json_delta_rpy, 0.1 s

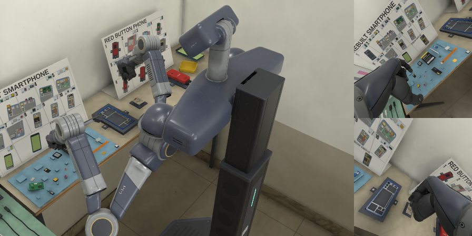R 490 -67 190, 0 0 -100, 100 0 0, 0, tips 21 45 81, 17 48 124, 6 44 74, -10 40 66, -22 39 60. L 389 334 151, 1 -1 -100, -97 24 -1, 47, tips 15 -4 123, 15 -87 121, 6 -44 74, -10 -40 66, -22 -39 60. Base. Camera -434 849 1078, 45 -62 -64, -79 -61 4

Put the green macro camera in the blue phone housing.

{"left": {"position": {"x": 4.9, "y": -7.8, "z": -2.2}, "rotation": {"roll": -0.3, "pitch": 0.1, "yaw": -4.0}, "grip": 0.33, "thumb": {"thumb_x": 0.1, "thumb_y": -3.6, "thumb_z": -3.8}, "index": {"index_x": -0.3, "index_y": 2.1, "index_z": -0.1}}}
